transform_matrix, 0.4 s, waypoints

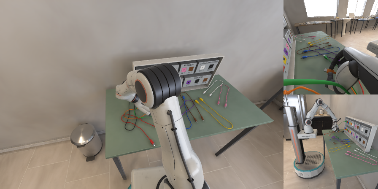R 580 1 59, 44 -36 -82, -64 -77 0, 0, tips 24 51 154, 27 82 157, 9 64 88, -14 60 79, -31 60 71. Base. Camera 23 149 731, 71 -7 -70, -10 -100 0
matrix: 0.634 -0.638 0.437 0.580 -0.523 -0.770 -0.365 0.001 0.569 0.003 -0.822 0.059; gripper: 0.000; thumb: 0.024 0.051 0.154; index: 0.027 0.082 0.157; middle: 0.009 0.064 0.088; ring: -0.014 0.060 0.079; little: -0.031 0.060 0.071
base: 0.000 0.000 0.000

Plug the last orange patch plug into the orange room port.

matrix: 0.632 -0.639 0.438 0.580 -0.522 -0.769 -0.369 0.001 0.573 0.005 -0.820 0.067; thumb: 0.026 0.063 0.149; index: 0.028 0.068 0.149; ring: -0.014 0.061 0.079; little: -0.030 0.059 0.072
